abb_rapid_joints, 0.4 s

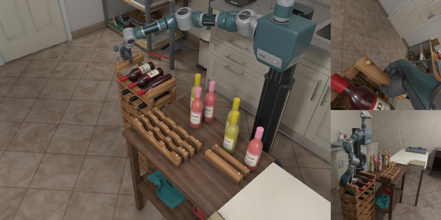R joints 60 72 -77 40 66 -67 59, 389 -748 108, -21 17 -96, 3 -98 -18, 23, tips 16 30 125, 24 68 125, 4 67 124, -13 73 122, -28 75 109. Torso joints 730. Base. Camera 1253 636 1146, -48 -57 -67, -76 65 -1
MoveAbsJ [60.2,72.0,-77.5,39.5,66.3,-67.2,59.5], vmax, fine, tool0;
g_MoveTo 23.2;
Set_thumb [16.3,29.7,124.7];
Set_index [23.6,68.4,124.8];
Set_middle [3.9,67.4,124.4];
Set_ring [-12.6,72.8,121.7];
Set_little [-27.6,75.3,109.3];
Set_torso [729.8];
Set_base [0.0,0.0,0.0];

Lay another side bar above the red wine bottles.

MoveAbsJ [59.1,70.7,-77.1,37.2,67.2,-66.2,58.5], vmax, fine, tool0;
g_MoveTo 8.4;
Set_thumb [17.5,49.6,118.7];
Set_index [22.0,58.9,122.6];
Set_middle [4.5,58.3,121.3];
Set_little [-27.3,76.1,109.3];
